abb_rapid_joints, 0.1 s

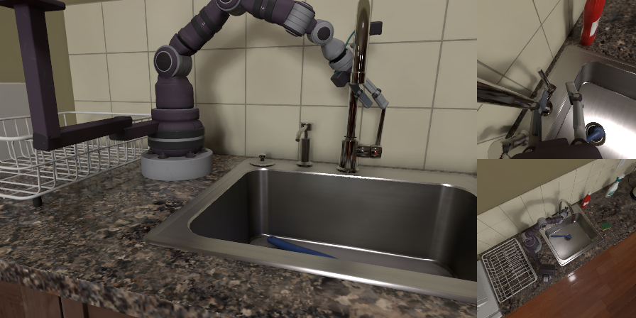R joints 5 45 -4 75 -36 18 -22, 429 71 1081, 58 45 -68, 63 -78 2, 32. Camera 372 -651 1115, -31 92 -23, 95 32 0
MoveAbsJ [5.2,45.0,-3.8,75.1,-35.8,18.1,-22.1], vmax, fine, tool0;
g_MoveTo 31.7;

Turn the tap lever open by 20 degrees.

MoveAbsJ [5.1,45.8,-3.4,74.1,-35.9,18.1,-21.8], vmax, fine, tool0;
